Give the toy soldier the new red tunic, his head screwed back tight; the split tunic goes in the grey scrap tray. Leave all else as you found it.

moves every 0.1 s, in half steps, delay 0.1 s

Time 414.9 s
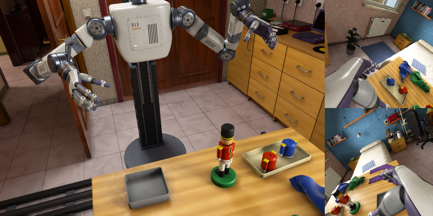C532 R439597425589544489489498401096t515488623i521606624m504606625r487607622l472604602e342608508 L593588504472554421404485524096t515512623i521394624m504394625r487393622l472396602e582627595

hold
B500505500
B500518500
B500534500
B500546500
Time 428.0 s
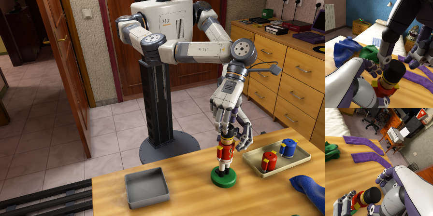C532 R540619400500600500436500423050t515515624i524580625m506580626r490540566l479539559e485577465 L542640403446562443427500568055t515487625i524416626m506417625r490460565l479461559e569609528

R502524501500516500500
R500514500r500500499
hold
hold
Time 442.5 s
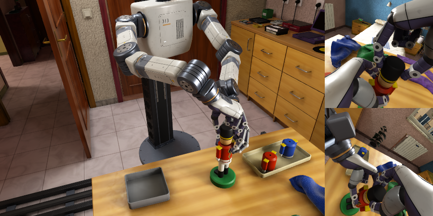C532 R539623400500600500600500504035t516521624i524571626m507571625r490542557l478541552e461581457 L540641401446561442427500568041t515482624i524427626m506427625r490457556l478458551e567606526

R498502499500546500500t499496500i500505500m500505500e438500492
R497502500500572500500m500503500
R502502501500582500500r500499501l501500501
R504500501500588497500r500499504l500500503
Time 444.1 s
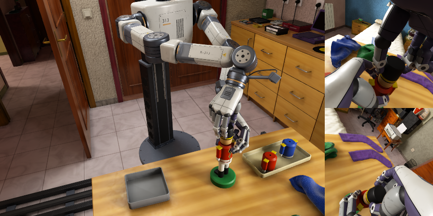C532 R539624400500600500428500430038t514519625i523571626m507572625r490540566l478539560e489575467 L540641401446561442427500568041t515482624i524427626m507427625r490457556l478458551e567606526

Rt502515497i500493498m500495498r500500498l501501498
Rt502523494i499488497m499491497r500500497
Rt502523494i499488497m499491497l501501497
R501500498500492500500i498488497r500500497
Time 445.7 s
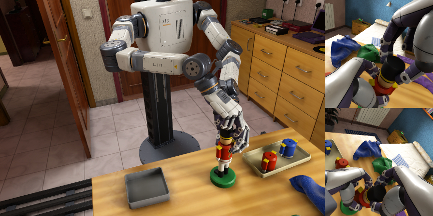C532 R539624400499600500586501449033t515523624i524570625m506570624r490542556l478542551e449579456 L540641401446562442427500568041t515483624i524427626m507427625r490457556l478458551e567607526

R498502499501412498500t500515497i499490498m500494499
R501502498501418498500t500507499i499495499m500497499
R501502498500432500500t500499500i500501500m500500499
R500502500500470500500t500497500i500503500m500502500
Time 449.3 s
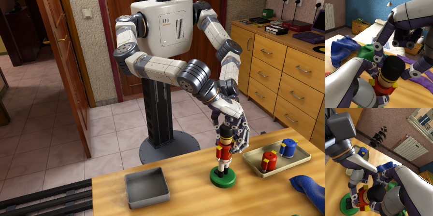C532 R539623400500600499600500504035t516522624i523571625m506571625r491540558l479540552e461582457 L540641401446561442427500568041t515483624i524427626m507427625r490457556l478458551e567606526

R498502499500548500500t499495500i500505500m500506500r500500502l500500502
R497502500500574500500t499496500r500500503l501499504
R500502500501584498500m500502500r500500503
R504500501501586498500l501499503
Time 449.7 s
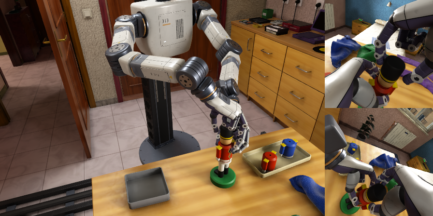C532 R538624400499600499595500470045t515517624i524576625m506577625r491539561l479539555e454581456 L540641401446562442427500568041t515482624i524427626m507427625r490457556l478458551e567606526

R503500500501586498500r499501504l500500502
R503500500500590500500t500501500l500500502
R501502498500598500500r500501503
R503500497500604500500r500500502l500500502
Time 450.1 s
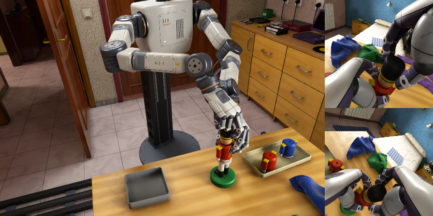C532 R539624401499600500560500420045t515517624i524576625m506577625r490540564l479539558e449578456 L540641401446562442427500568041t515482624i524427626m507427625r490457556l478458551e567606526

R503500497500610500500
R501500498500616500500e595488513
R501500498500618500500
R501500498500618503500t500504500i500496500m500497500
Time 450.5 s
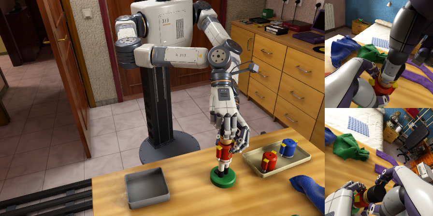C532 R539624400500600500487500401045t515517624i524576625m506577625r490540566l479539560e462576457 L540641401446562442427500568041t515483624i524427626m507427625r490457556l478458551e567606526

R502502501502602501500t500505500i500495500m500495500
R502504504502578501500t499500500i500495500
R499502502502548501500t501500500i500499500m500499500
Rt501505499i500499499m500499499r500500499l500500499
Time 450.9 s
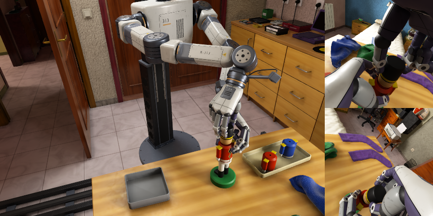C532 R539623400500600500428500431038t515519624i524572625m506572625r490540566l479539560e490575467 L541641401446561442427500568041t515483624i524427626m507427625r490457556l478458551e567606526

Rt501515497i499494498m500495498r500500497l500501498
Rt502523495i499490498m500491497l501500497
Rt502523494i499489498m500491498r500500497l501501497
R501502498500492500500i499489498r500500497
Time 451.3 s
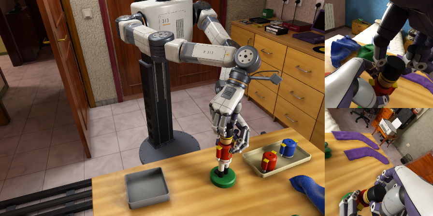C532 R539623400500600500427500432033t515523624i523571625m506570624r490540563l479539557e491575468 L540641401446562442427500568041t515482624i524427626m507427625r490457556l478458551e567606526

R500502497500470500500m500491498r500500497l501500498
R500502497500442500500r500500497l500500498e409498458
R497502497500414500500t501521495l500500498
R498502499503394500500t501519496i499490498m500493498r500501497l500500498
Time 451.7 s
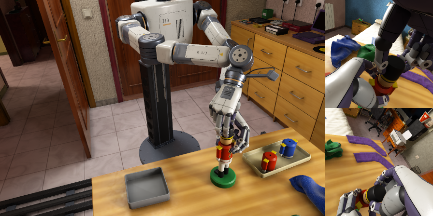C532 R539623400499600500448499415032t515523624i524570625m506570625r490540560l479540554e482575463 L541641401446561442427500568041t515482624i524427626m507427625r490457556l478458551e567606526

R498502499503384500500t501517496i499491498m500494498l500501498e376504469
R500502500501382498500t501515496i499493498m500495498r500501498l500501498
R500502500501382498500t500513497i499493499m500496499e407504488
R500502500501388498500t500512498i499494499r500501499l500501499
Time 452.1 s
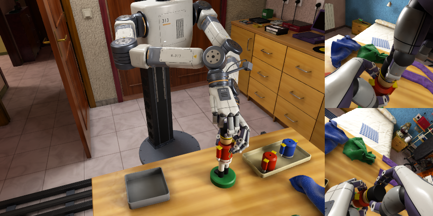C532 R539623400499600500534501406033t516523624i524571625m506570624r490541557l478541552e454576456 L540641401446562442427500568041t515482624i524427626m507427625r490457556l478458551e567606526

R501502498500396497500t500515496i499491498m500494498e453508499
R501502498500406497500t500516496i499490498m500493498r499501499
R500502500501410498500i499491498r499501499
R500502500500412500500i499491498
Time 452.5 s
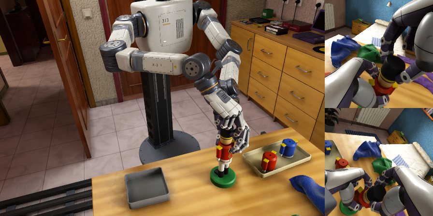C532 R539623400499600500586500449033t516523624i524571625m506570625r490542556l478542551e449579456 L540641401446562442427500568041t515483624i524427626m507427625r490457556l478458551e567606526

R500502497500412500500t500514497i499492498m500494498
R501502498500420500500t500506499i500496499m500497499
R501502498500430500500t500499500i500501500m500501500
R500502500500470500500t500498500i500503500m500503500
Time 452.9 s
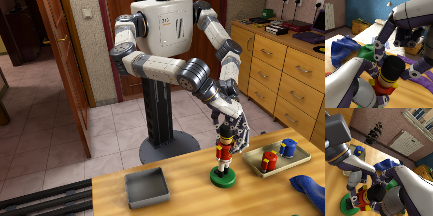C532 R539623400500600500600500502034t516522624i524571625m506571625r490542556l478542551e462580457 L540641401446562442427500568041t515483624i524427626m507427625r490457556l478458551e567606526

R500502500500518500500t500496500i500505500m500505500
R497502497499558502500i500504500e426500491
R497502497500578500500m500502500
R500500500498586499500t500498500m500501500r500499504l501498502 Lt501471493i499516496m499513496
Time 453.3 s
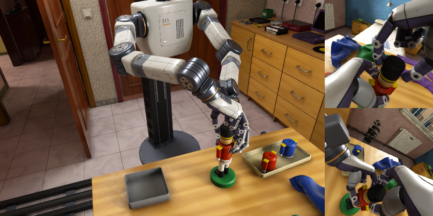C532 R539623400499600500598501480042t515518624i524576625m506575625r490542556l478542551e457581457 L540641401446562442427500568041t515482624i524427626m507427625r490457556l478458551e567606526

R503500500498588499500l501497503
R503500500500586500500i500501500r501497504l500498505e489498501
R501500498501592498500r500499505
R501502498501598498500l500500502
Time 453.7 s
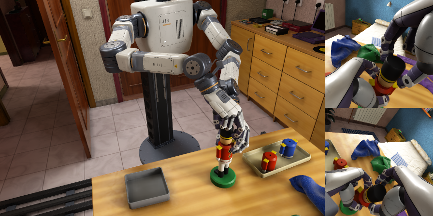C532 R539623401499600500569500428044t515517624i524576625m506576625r490540561l478539555e448578456 L541641401446562442427500568041t515483624i525427626m506427625r490457556l478458551e567606526

R503500497500606500500r500501503l501500502
R504500498500612500500r500500502
R503500497499618502500r500500502l501500502
R501502498500620503500l500500502e623492529
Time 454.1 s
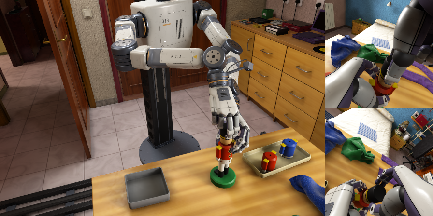C532 R539623400500600500491500400045t515517624i524577625m506576625r490540565l479539558e464577457 L541641401446562442427500568041t515483624i525427626m506427625r490457556l478458551e567606526

R500502500502614501500t500505500i500496500m500496500r500500501
R500500503502596501500
R500502503502566501500i500496500m500496501
R499502502500512503500t500498500i500496500m500497501
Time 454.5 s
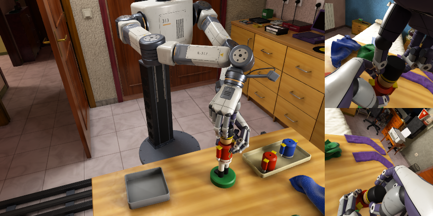C532 R539623400500600500432500427037t515521624i524573625m506572625r490540566l478539559e487576466 L541641401446561442427500568041t515483624i525427626m506427625r490457556l478458551e567606526

R498502499502462501500t501506499i500498500m500499500
R497502497500420500500t501514497i499495499m500495498r500500497l501501498e392502454
R498502499501398498500t500511498i499497499m500497498
R497500500500386500500t500510498m500496498r500500497l501501497
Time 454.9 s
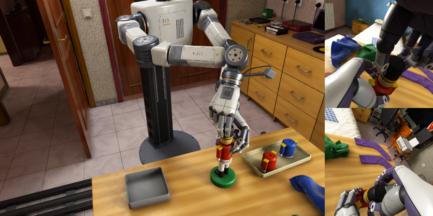C532 R539623400499600500470500404034t516522624i523571625m506571625r490540564l479540558e471577459 L541641401446562442427500568041t516483624i525427626m506427625r490457556l478458551e567606526

R498500499502382501500t500512497i500495499m500495498r500500497e386502478
R498500499500382500500t500514497i500494499m500494498r500500497l500500498
R498500499501386498500t500517496i499492499m500493498r500500497l500500498e426504494
R500500497501396498500t500519495i499491498m500491497r500500497l500500498
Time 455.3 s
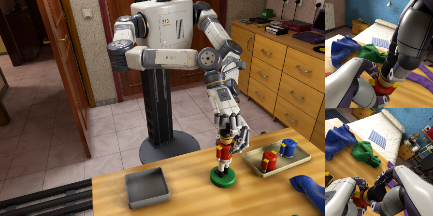C532 R539623401499600499541500409033t516523624i524571625m506571624r490540561l479540555e455577456 L541641401446562442427500568041t516483624i525427626m506427625r490457556l478458551e567607526

R500500497501406498500l500501498
R501500498501410498500t499521495i499488498m500489497r500501497l500501498
R500500497501412498500l500501498
R500500497501412498500
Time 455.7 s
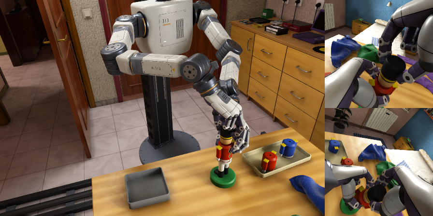C532 R539623400499600499592501460032t516523624i524571625m506571625r490541557l478541552e451581456 L540641401446562442427500568041t516483624i525427626m506427625r490457556l478458551e567606526

R501502498501418498500t500511498i499495499m500495499
R501502498500426500500t501500500i500500499m500500499r500499501l500500501
R501502498500460500500t500498500i500503500m500502500
R500502500500510500500t500496500i500504500m500504500r500500501e481496497
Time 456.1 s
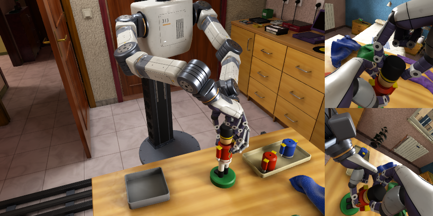C532 R539623400500600500600500506036t517521624i524572625m506572625r490540558l478541553e464581458 L541641401446562442427500568041t516483624i525427626m506427625r490457556l478458551e567606526

R498502499500552500500i500504500m500504500
R497502500500574500500i500502500m500502500
R500502500498584499500t499498500i500501500m500501500r500500502l500500502
R503500500498588499500i500501500m500501500
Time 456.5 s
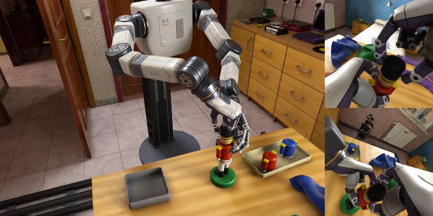C532 R539624400499600500595501469042t516519624i524575625m506575625r490541558l478541553e454581456 L541641401446562442427500568041t516483624i525427626m506427625r490457556l478458551e567606526

R503500500501588498500r500501504l501498503
R503500500501590498500r500500504l501498504
R501500498500598500500l500500503
R501500498500604500500l500500502
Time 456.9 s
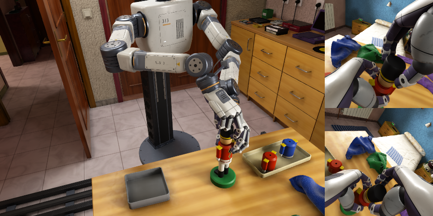C532 R539624400499600500551500414044t515517624i524576625m506576625r491541563l479539558e451577456 L541641401446562442427500568041t516483624i525427626m506427625r490457556l478458551e567606526

R503500500500610500500i499500500r499500502l500500502
R501502498500616500500
R501500498500620500500r500500502e619492524
R501500498502618501500t500505500i500496500m500496500
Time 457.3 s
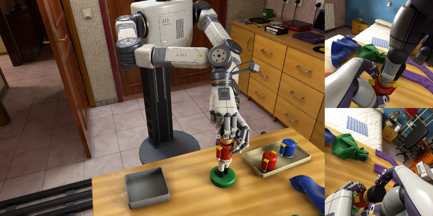C532 R539624400500600500475500403044t515517624i523576625m506576625r490540565l478539559e468576458 L541641401446562442427500568041t516483624i525427626m506427625r490457556l478458551e567606526

R502500501502600501500
R500502503502574501500t499500500i500496500m500496500
R499502502500544503500t500501500i500501500m500501500
Rt501508499i500498500m500498500r500500499l501500499
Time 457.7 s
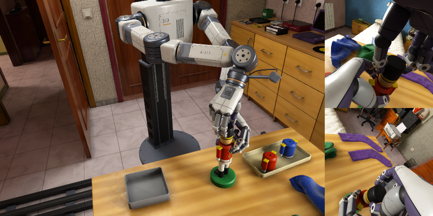C532 R539623400500600500428500431038t514519624i523572625m506572625r490540566l478539560e490575467 L541641401446562442427500568041t516483624i525427626m506427625r490457556l478458551e567606526

Rt502518496i499493498m500493498r500500497l501500497
Rt502523494i499489498m500490497
Rr500500497
R500502497500490500500t502522494i499489498m500491497r500500497l500500498
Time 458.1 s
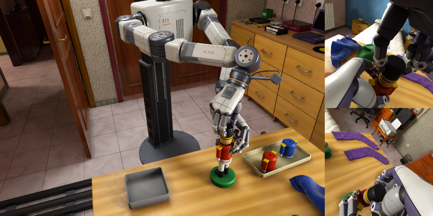C532 R539623400499600500427499432033t515523624i524571625m506571624r490540563l479540557e491575468 L540641401446562442427500568041t516483624i525427626m506427625r490457556l478458551e567606526

R500500497501468498500l500500498
R497500497501438498500r500500497l500501498e406496453
R497502497501412498500i499490498r500500497l501501498
R498502499500392500500t502520495i499491498m500492498l500501498
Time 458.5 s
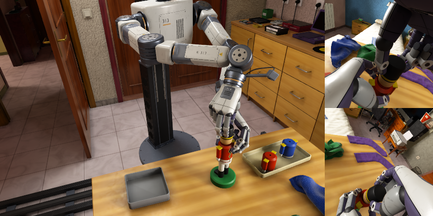C532 R539623400499600500458500409033t515523624i524570625m506570624r490540559l479540554e475575460 L540641401446562442427500568041t516483624i525427626m506427625r490457556l478458551e567606526

R500502500500384500500i499492498r500501498l500501498
R500502500500382500500t502519495m500493498l500500498e392504481
R498502499501382498500t501518496r499501498l500501498
R498502499501388498500t501517496i499493498m500494498r499501499e433506495
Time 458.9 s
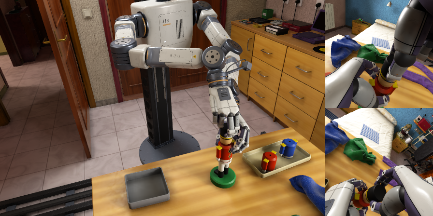C532 R539623400499600499527500404033t515523624i524571625m506570624r491541557l479541552e458576456 L541641401446562442427500568041t516483624i525427626m506427625r490457556l478458551e567606526

R500502500501396498500
R501502498501406498500r500502499
R501502498501412498500t501517496i499491499m500492498
R501502498501412498500t501519495i499490498
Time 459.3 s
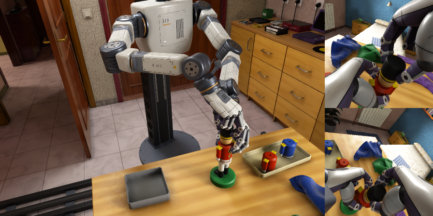C532 R539623400499600500583501444033t515523624i523571625m506571624r490543556l478542551e449578456 L541641401446562442427500568041t516483624i525427626m506427625r490457556l478458551e567606526

R500502500500412500500t500517496i499492499m500493498
R500502500498420499500t500507499i500497499m500497499
R500502500498432499500t500499500i500501500m500501500
R501502498500474500500t500497500i500503500m500503500
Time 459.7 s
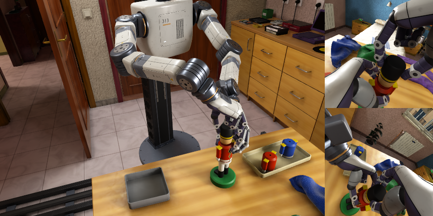C532 R539623400501600500600499498034t515523624i524572625m506571625r490543556l478542551e458581457 L541641401446562442427500568041t516483624i525427626m506427625r490457556l478458551e567606526

R501502498499524502500t500496500i500504500m500504500e467496495
R498502499499562502500
R497500500500578500500t501498500i500501500
R500500500501586498500t500498500r500498503l500499501
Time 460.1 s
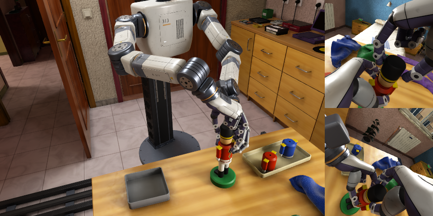C532 R539623400499600499598500479042t515519624i524576625m506575625r490543556l478542551e456580457 L541641401446562442427500568041t516483624i525427626m506427625r490457556l478458551e567606526

R503500500500588500500t500498500i500501500m500501500r500499503l501498505
R503500500498588499500r500498507l500498504e490496499
R501500498498592499500r500499504l501498504
R500502497501598498500l501498503
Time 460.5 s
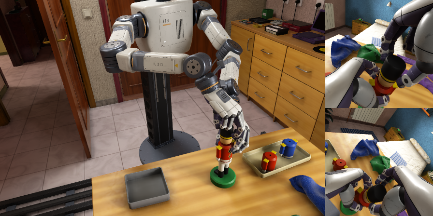C532 R539623401499600499561500421045t515517624i524577625m506576625r490541562l478539555e449579456 L541641401446562442427500568041t516483624i525427626m506427625r490457556l478458551e567606526

R503500497500606500500r500500502l501499503
R503500497500614500500
R501500498500618500500r500500502
R501502498502618501500r500500502l500501501
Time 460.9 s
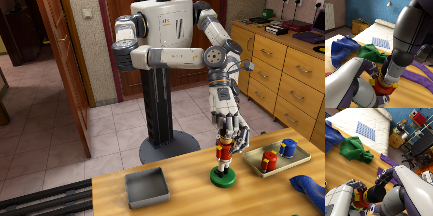C532 R539623400501600500489500401045t515517624i524577625m506576625r490541564l479538558e464577458 L541641401446562442427500568041t516483624i525427626m506427625r490457556l478458551e567606526

R500500500500612503500t500505500i500496500m500496500r500500502l500501501 Li497516495m500512497
R502500501500592503500
R500502503502560501500i500496500m500496500l500500501
R499502502502508501500t500499500i500496500m500496500e510494506
